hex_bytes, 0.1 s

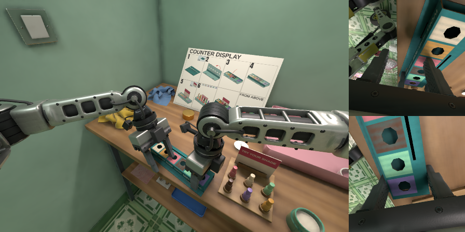R 78 386 229, -1 100 -1, 65 2 76, 59. L -35 361 267, 34 90 -29, 65 0 76, 59. Base. Camera 400, 0 58 81, 100 0 0

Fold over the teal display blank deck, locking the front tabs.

80581E7F381181280786780080080080080080074F800800800
